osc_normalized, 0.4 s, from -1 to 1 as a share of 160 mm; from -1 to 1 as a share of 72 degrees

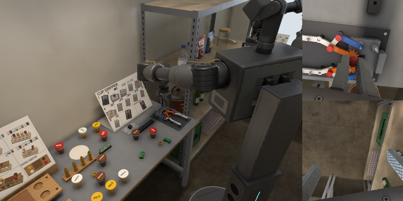R 399 -301 477, 0 -1 -100, 63 78 -1, 110. L 550 237 124, 0 0 -100, 91 41 0, 13. Base. Camera -587 713 983, 79 -27 -55, -33 -95 -1

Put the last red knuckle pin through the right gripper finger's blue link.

[0.000, 0.000, 0.000, 0.000, 0.000, 0.000, -1.00, 0.122, -0.495, -0.135, 0.002, 0.001, 0.068, 0.88, 0.000, 0.000, 0.000]
